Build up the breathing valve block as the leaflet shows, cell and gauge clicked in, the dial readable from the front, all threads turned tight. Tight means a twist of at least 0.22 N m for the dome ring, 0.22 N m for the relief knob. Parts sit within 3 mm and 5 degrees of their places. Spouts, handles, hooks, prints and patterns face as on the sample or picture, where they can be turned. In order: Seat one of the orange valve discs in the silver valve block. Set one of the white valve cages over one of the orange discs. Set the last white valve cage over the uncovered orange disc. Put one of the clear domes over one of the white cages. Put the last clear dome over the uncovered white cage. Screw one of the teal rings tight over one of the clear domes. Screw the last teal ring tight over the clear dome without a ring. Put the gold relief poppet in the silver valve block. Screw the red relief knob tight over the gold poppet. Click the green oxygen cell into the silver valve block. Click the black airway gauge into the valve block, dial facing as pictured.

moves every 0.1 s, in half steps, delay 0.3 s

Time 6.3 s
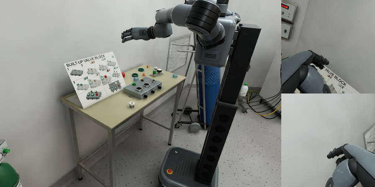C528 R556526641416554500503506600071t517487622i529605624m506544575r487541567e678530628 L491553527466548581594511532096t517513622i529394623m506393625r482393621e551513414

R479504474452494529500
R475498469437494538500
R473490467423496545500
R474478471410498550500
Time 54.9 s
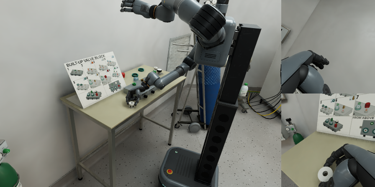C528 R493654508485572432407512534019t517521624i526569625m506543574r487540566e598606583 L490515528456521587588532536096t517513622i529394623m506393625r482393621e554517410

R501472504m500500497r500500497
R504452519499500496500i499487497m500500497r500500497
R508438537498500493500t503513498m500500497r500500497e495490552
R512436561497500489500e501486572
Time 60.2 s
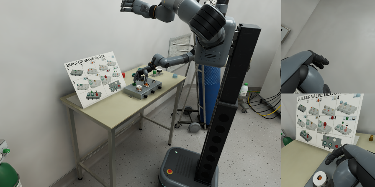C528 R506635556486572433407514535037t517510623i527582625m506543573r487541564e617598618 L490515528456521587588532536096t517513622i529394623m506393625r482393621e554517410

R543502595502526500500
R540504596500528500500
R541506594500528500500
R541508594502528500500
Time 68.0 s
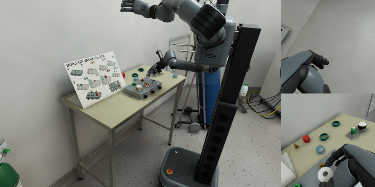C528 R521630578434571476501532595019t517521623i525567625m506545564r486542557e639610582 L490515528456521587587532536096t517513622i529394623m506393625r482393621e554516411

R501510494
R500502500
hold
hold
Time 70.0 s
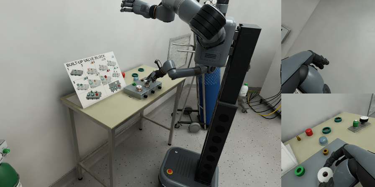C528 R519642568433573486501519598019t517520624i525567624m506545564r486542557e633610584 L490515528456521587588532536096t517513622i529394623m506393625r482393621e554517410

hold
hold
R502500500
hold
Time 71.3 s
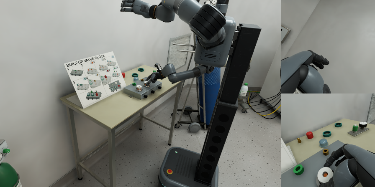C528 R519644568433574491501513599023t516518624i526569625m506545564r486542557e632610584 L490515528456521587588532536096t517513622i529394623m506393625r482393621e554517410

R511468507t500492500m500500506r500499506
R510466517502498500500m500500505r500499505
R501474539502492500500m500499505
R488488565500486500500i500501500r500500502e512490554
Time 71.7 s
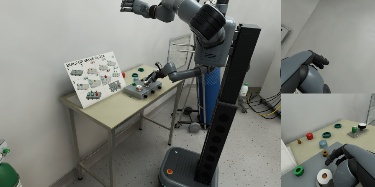C528 R520639568433574491501513599041t516507624i527584625m506544570r487540563e634610584 L490515528456521587588532536096t517513622i529394623m506393625r482393621e554517410

R479500587500478500500m500500502e511484573
R472510598500472500500r500500501e511476581
R470514600502470500500e509470582
R470516598502470500500e503466579
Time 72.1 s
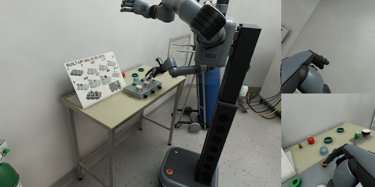C528 R519636578434574486493512599043t517506624i527586625m506543574r487540566e636609590 L490515528456521587588532536096t517513622i529394623m506393625r482393621e554517410

R469520595500470498500e496464577
R465526592500470498500e487462571
R463534586502472500500e479462563
R463540575502476500500
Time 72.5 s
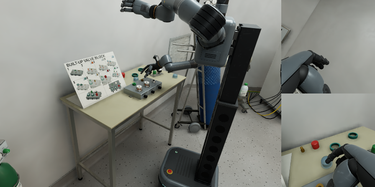C528 R512640602440574470468512594043t517506624i527586625m506544575r487540567e637601612 L490515528456521587588532536096t517513622i529394623m506393625r482393621e554517410

R467544552500484500500
R471544526500490500500
R480534505
R490520500
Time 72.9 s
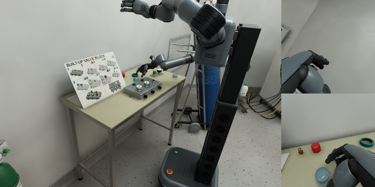C528 R504647616446575461452511587043t517506624i527586625m506544575r487540567e632595621 L490515528456521587587532536096t517513622i529394623m506393625r482393621e554517410

R497512497
hold
R500500500
hold
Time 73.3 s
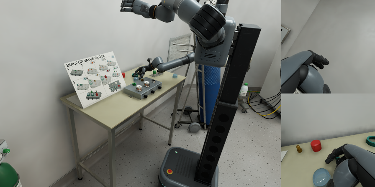C528 R501654618447575459449511586043t517506624i527586625m506544575r487540567e627596621 L490515528456521587588532536096t517513622i529394623m506393625r482393621e554517410

R500500500t500501500i499497500
R495506495t500503500i499494500
R492514492
R490516491t500503500i499495500
R490512491t500503500i499495500
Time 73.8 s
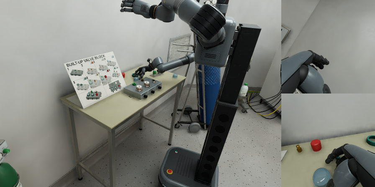C528 R500654618447575460450511586043t517506624i527586625m506544575r487540567e627596621 L490515528456521587588532536096t517513622i529394623m506393625r482393621e554517410

R495508497i499495500
Rt500503500i499495500
R502500500t500503500i499495500
Rt500504500i499495500
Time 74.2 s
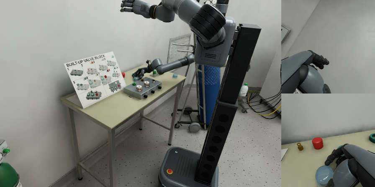C528 R498657616447575460450511586036t517509624i526579625m506544575r487540567e624598618 L490515528456521587588532536096t517513622i529394623m506393625r482393621e554517410

Rt500504500i500495500
Rt500505500i500495500
Rt500501500i500499500
Rt501506500i500495499m500500499r500500499
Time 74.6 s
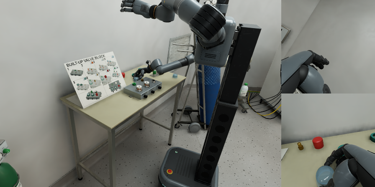C528 R498657616447575460450511586028t517513624i526571625m506544575r487540567e624598618 L490515528456521587588532536096t517513622i529394623m506393625r482393621e554517410

Rt501511499i499490498m500500497r500500497
Rt501514498i499488497
R500498500i499488497m500500497r500500497
R500486500t501515498i499486496m500500497r500500497
R499470498t502514498m500500497r500500497
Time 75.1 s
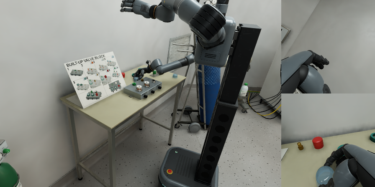C528 R498657616447575460450511586026t517515624i526570625m506544573r487540565e624598618 L490515528456521587588532536096t517513622i529394623m506393625r482393621e554517410

R499450487500498500500m500500497r500500497e506480526
R502434476499494498500
R502432449495490495500t503514498m500500497r500501497
R502440424493486494500
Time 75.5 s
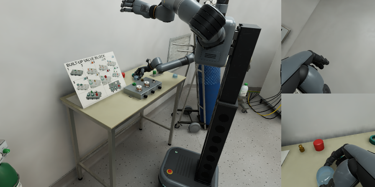C528 R498651615447575459449511585025t515516623i526569625m506544569r487540561e625596621 L490515528456521587588532536096t517513622i529394623m506393625r482393621e554517410

R502454408493484494500
R503466402494482492500m500500497r500501498e480496505
R504474398494482492500e475500502
R504480398491482494500e473506493
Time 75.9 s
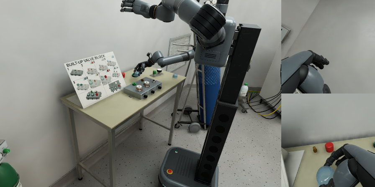C528 R499639602453575453443515581025t516516623i526569625m506544566r487541558e625593625 L490515528456521587587532536096t517513622i529394623m506393625r482393621e554516410

R503482396491482494500e469510484
R502484398494484492500e465510481
R504490398494484492500e464512477
R505496402493484494500e467514475
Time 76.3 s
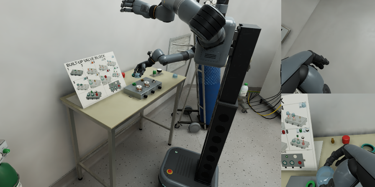C528 R501633577466574442433523570025t516516623i526569625m506544564r487542556e618594623 L490515528456521587588532536096t517513622i529394623m506393625r482393621e554517410

R503504418495490497500e474516473
R503514437497494497500
R503518462
R502518482
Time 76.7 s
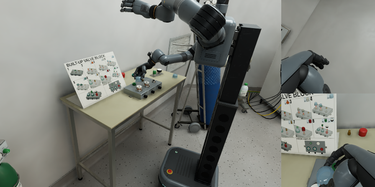C528 R502632556475573436427529562025t516516623i526569625m506544564r487542556e611598617 L490515528456521587588532536096t517513622i529394623m506393625r482393621e554517410

R501510494
hold
hold
Rt504514498m500501499r500501500
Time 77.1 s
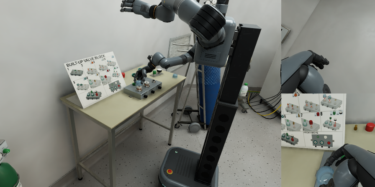C528 R503635550476573435427530561025t516516623i526569625m506544564r487542556e610599614 L490515528456521587588532536096t517513622i529394623m506393625r482393621e554517410

R500500500
R498500500498500501500
R498502500496500501500
R500504502496502501500
R500506502
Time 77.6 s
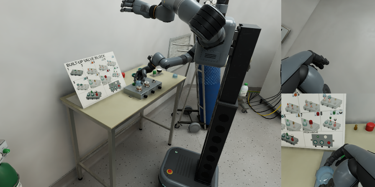C528 R503635550476572435427530561025t517516624i526569625m506545563r486543556e610600614 L490515528456521587588532536096t517513622i529394623m506393625r482393621e554517410

R500508500
R500510498
R503506497
R507502496
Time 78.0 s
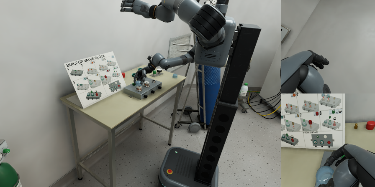C528 R503636550475571434427531561025t517516624i526569625m506545563r486543556e611600614 L490515528456521587588532536096t517513622i529394623m506393625r482393621e554517410

hold
R505502497501498502500
R503504497508498508500
R502508499513500515500
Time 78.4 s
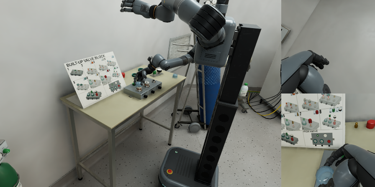C528 R503638549475571434427531561025t517516624i526569625m506545563r486543556e612600613 L490515528456521587588532536096t517513622i529394623m506393625r482393621e554517410

R502512499514500518500
R502514499514500518500e517508490
R502512499509500513500
R502514500
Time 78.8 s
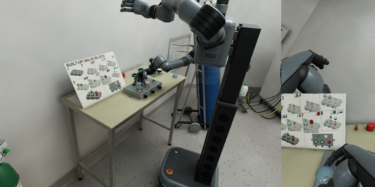C528 R504638549471572437425523562025t517516624i526569625m506545563r486543556e614601612 L490515528456521587588532536096t517513622i529394623m506393625r482393621e554517410

hold
Rt501514498
hold
R500500500
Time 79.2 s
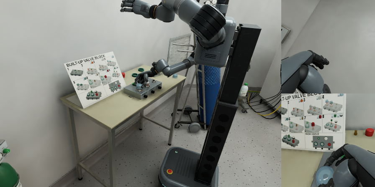C528 R504642549465574442423512563025t517516624i526569625m506545563r486543556e617603610 L490515528456521587588532536096t517513622i529394623m506393625r482393621e554517410

Rt502511499i499490498
Rt501504500i500496500
R500502500t501499500i500501500
Rt500499500i500501500
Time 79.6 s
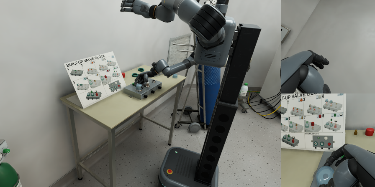C528 R504642549465574442423512563025t516516623i526569625m506545563r486543556e617603610 L490515528456521587588532536096t517513622i529394623m506393625r482393621e554517410

Rt500498500i500502500
Rt500498500i500502500
R500498500t501495500i501507500m500500502r500499502
R503488505t500490500i501513500m500499506r500499505
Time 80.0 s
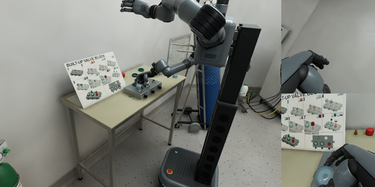C528 R504642549465574442423512563028t516514624i526572625m506545563r486543556e617603610 L490515528456521587588532536096t517513622i529394623m506393625r482393621e554517410

R506476510t500492500i501512500m500500506r500497506
R513466515t500497500m500500506r500498506
R522464526500502500500m500500506r500499505
R543474545500506498500i500501500r500500504e543480533
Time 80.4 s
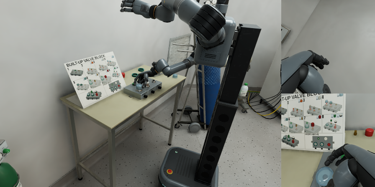C528 R504639550465574442423512563042t516506624i527583625m506544568r487541561e617602611 L490515528456521587588532536096t517513622i529394623m506393625r482393621e554517410

R559486562500510498500m500499504e567476537
R570496568500514500500e584478529
R573504571500520500500m500500501e590478518
R573508571502522499500e590472510
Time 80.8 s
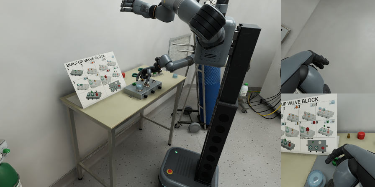C528 R513634560463574444426513566043t517506624i527586625m506544574r487540566e627598618 L489515528456521587588532536096t517513622i529394623m506393625r482393621e554516410

R573510571502522499500e589468505
R571512571502522499500e586464500
R571512571502522500500e583460498
R573512571500522500500e580454495
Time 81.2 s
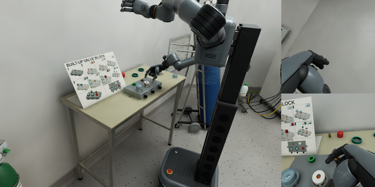C528 R526635574456575450436512576043t517506624i527586625m506544575r487540566e642594620 L490515528456521587588532536096t517513622i529394623m506393625r482393621e554517410

R574512569500522498500e574452491
R572512569502524499500e569452488
R572512569502524500500e563452485
R571512571502522500500
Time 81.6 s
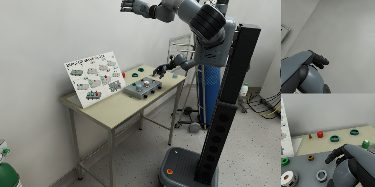C528 R542638591449575459450513586043t517506624i527586625m506544575r487540566e660585621 L490515528456521587588532536096t517513622i529394623m506393625r482393621e554517410

R571512571502522499500
R571514571500524498500
R571514571500524498500e544460472
R571512571502522499500e538462472
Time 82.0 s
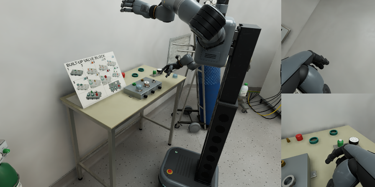C528 R560640609442576471467511594043t517506624i527586625m506544575r487540566e678571616 L490515528456521587588532536096t517513622i529394623m506393625r482393621e554517410

R569512570502522499500e540476452
R569514570502524499500e539494433
R569516570502522500500e533506424
R564520567502518500500e522510435
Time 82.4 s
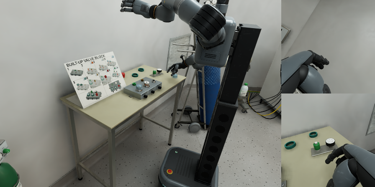C528 R575643626439577481484511598043t517506624i527586625m506544575r487540566e687564608 L490515528456521587588532536096t517513622i529394623m506393625r482393621e554517410

R557522563502514499500e511516447
R539528551500510498500e503522464
R522532536e494524482
R505526520e492522492
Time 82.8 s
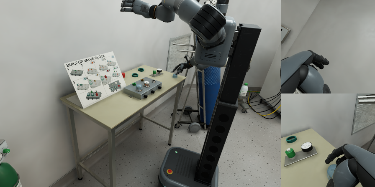C528 R588647639438577490497510599043t517506624i527586625m506544575r487540566e692564597 L490515528456521587587532536096t517513622i529394623m506393625r482393621e554517410

R498520508e492518498
R496510501e496510501
Re498502501
hold
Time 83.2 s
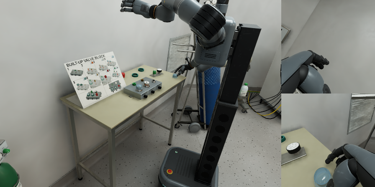C528 R592653646438578492500511599043t517506624i527586625m506544575r487540566e691570592 L490515528456521587588532536096t517513622i529394623m506393625r482393621e554517410

hold
R496508501t500501500i500498500
R490516500502500500500t500503500i499496500
R489516502e489518502
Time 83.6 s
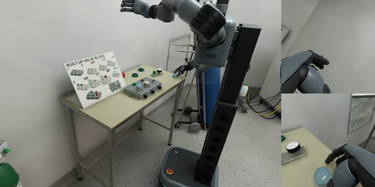C528 R592654646438578492500510599043t517506624i527586625m506544575r487540566e691570592 L490515528456521587587532536096t517513622i529394623m506393625r482393621e554516410

R491512502t500503500i500496500
R496508501t500502500i499495500
Rt500502500
Rt500503500i500495500
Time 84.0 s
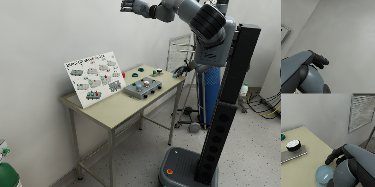C528 R589657646438578492500510600038t517509624i527582625m506544575r487540566e689573593 L490515528456521587588532536096t517513622i529394623m506393625r482393621e554517410

Rt500503500i499495500
Rt500503500i499494500
Rt500504500i499494500
Rt500504500i499494500
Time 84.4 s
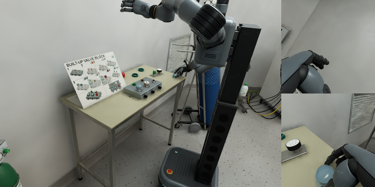C528 R589657646438578492500510600033t517511624i526577625m506544575r487540566e689574592 L490515528456521587587532536096t517513622i529394623m506393625r482393621e554517410

Rt500504500i499494500
Rt500503500i500496499
Rt501508499i500492498m500500498r500500498
Rt501514498i499488496m500500497r500500497
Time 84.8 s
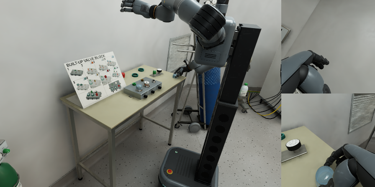C528 R589657646438578492500510600027t517514624i526571626m506544575r487540566e689574592 L490515528456521587588532536096t517513622i529394623m506393625r482393621e554517410

Rt501514498i499487496
R498498500t502515498i499486496m500500497r500500497
R498486500m500500497r500500497
R497472497m500500497
